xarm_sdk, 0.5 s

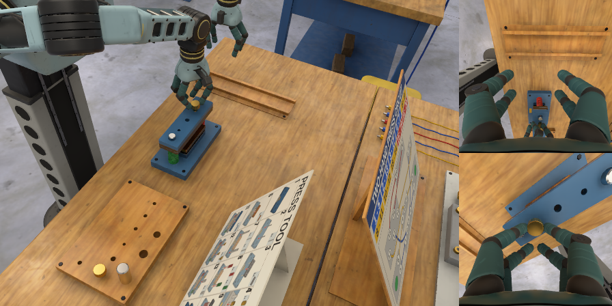R 403 57 138, 0 0 -100, -55 -84 0, 21, tips 18 -19 131, 19 19 131, -19 10 129, -19 -11 128. L 398 263 191, 0 0 -100, 100 1 0, 66, tips 19 41 131, 19 -41 131, -19 -41 131, -19 41 131. Camera 791 -629 803, -24 62 -74, 90 43 7
right.set_servo_cartesian([402.9, 57.1, 138.0, 179.8, 0.0, -33.0])
right.set_gripper_position(162)
right.move_thumb(18.4, -18.5, 131.0)
right.move_index(18.6, 19.0, 131.0)
right.move_middle(-18.6, 10.5, 128.5)
right.move_ring(-18.6, -10.8, 128.5)
left.set_servo_cartesian([397.7, 263.3, 190.9, 179.9, -0.1, 90.4])
left.set_gripper_position(503)
left.move_thumb(19.0, 41.3, 130.6)
left.move_index(18.6, -41.0, 131.1)
left.move_middle(-18.6, -41.1, 131.1)
left.move_ring(-18.6, 41.2, 131.0)

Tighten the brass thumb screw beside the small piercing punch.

right.set_servo_cartesian([425.4, 64.1, 138.3, 180.0, -0.1, -112.1])
right.set_gripper_position(50)
right.move_thumb(18.6, -13.4, 129.6)
right.move_index(18.6, 10.8, 128.4)
right.move_middle(-18.6, 10.1, 128.1)
right.move_ring(-18.6, -10.4, 128.0)
left.set_servo_cartesian([397.5, 263.3, 191.0, 179.9, 0.0, 90.4])
left.set_gripper_position(508)
left.move_thumb(19.0, 41.9, 130.6)
left.move_middle(-18.6, -41.0, 131.2)
left.move_ring(-18.6, 41.0, 131.0)
